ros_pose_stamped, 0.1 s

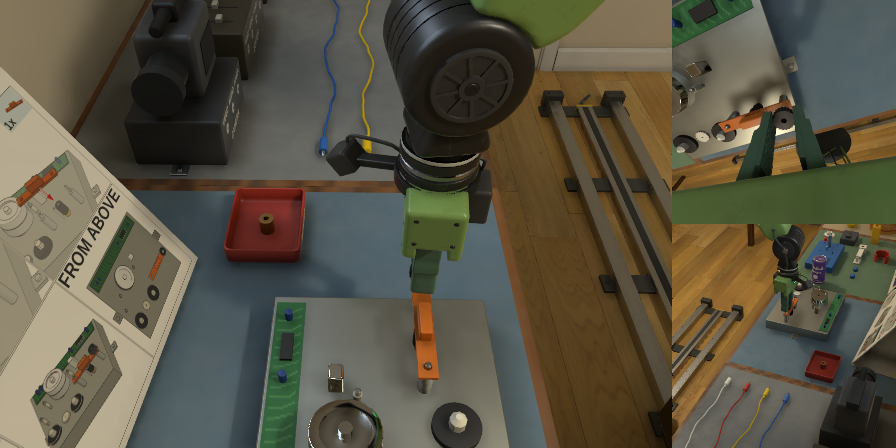R 785 97 89, 0 0 -100, -9 -100 0, 23. Base. Camera 851 473 540, 3 -70 -71, -100 -3 -1
pose: {position: {x: 0.7845, y: 0.0972, z: 0.0886}, orientation: {x: 0.999, y: -0.044, z: 0.000, w: 0.001}}
gripper: {position: 0.0232}
base: {forward: 0.0000, left: 0.0000, turn_left: 0.000}

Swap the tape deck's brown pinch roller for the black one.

pose: {position: {x: 0.7848, y: 0.0972, z: 0.0886}, orientation: {x: 0.999, y: -0.038, z: 0.001, w: 0.000}}
gripper: {position: 0.0000}
base: {forward: -0.0001, left: -0.0002, turn_left: 0.000}
